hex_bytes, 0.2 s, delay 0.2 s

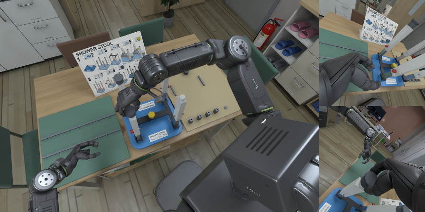R -99 542 266, -1 100 -1, -93 -1 -37, 28, tips 12 19 104, 20 59 105, 5 59 105, -8 36 47, -18 35 43. L -250 686 157, 86 44 26, 44 -39 -81, 36, tips 13 -15 104, 19 -63 106, 5 -64 105, -8 -34 55, -18 -33 50. Base. Camera 1683, 2 88 47, 100 -2 0

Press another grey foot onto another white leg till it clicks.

8027FE88B800800800D9A80280D7FF7F97EE7FF7F77EF7FC8008008007FD8007F08008008008008008008D4800800800800800800800800800800800800800800800800800800
